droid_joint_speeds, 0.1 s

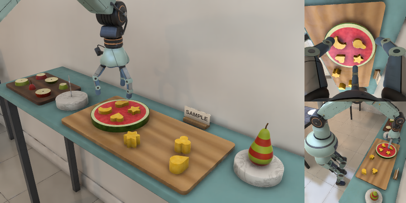R joints 4 46 71 1 55 52, 603 -46 101, 0 0 -100, 55 -84 0, 108, tips 0 -63 148, 53 31 148, -53 31 148. Torso joints 279. Base. Camera -213 -426 489, 86 27 -44, 29 -96 0

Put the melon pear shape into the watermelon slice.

[-0.05, -0.38, 0.23, -0.01, 0.15, 0.05, 0.00, 0.000, 0.000, 0.000, 0.000, 0.000, 0.000, 0.000, 0.000, 0.000, 0.000, 0.000, 0.000, 0.00]
